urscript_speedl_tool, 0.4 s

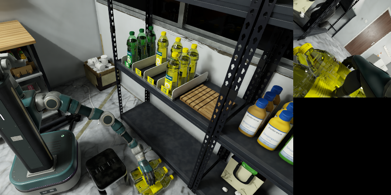R 37 1247 609, 12 86 -49, 50 -48 -72, 85, tips 14 -4 125, 21 96 125, 4 96 126, -13 96 121, -27 98 106. Base. Camera 1360, 1 64 77, 100 -1 0

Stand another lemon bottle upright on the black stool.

speedl(in_tool([-0.001, 0.001, 0.009, 0.00, 0.00, 0.00]), a=5)
rq_move(67)
set_thumb([0.001, -0.010, -0.004])
set_index([0.000, -0.033, -0.001])
set_middle([0.000, -0.035, -0.003])
set_ring([0.000, -0.039, 0.000])
set_little([-0.001, -0.037, 0.008])
set_base([0.000, 0.000, 0.002])
